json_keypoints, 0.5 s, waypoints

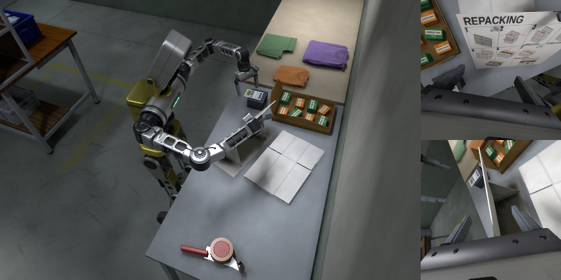R 489 104 281, -11 74 -66, 79 -34 -50, 89. L 406 314 308, 27 -22 -94, -64 -77 0, 110. Base. Camera 645 -933 1411, -23 59 -77, 95 32 -4
{"right": {"points": [501.6, 15.2, 361.1, 445.6, 122.4, 308.9, 532.1, 85.4, 253.8]}, "left": {"points": [373.8, 340.1, 420.1, 364.1, 263.9, 307.3, 447.6, 363.5, 307.7]}, "base": [0.0, 0.0, 0.000]}

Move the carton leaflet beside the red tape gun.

{"right": {"points": [496.3, 54.0, 328.1, 458.5, 153.4, 264.0, 509.1, 131.9, 232.3]}, "left": {"points": [373.9, 340.4, 420.0, 364.2, 264.1, 307.2, 447.7, 363.7, 307.6]}}
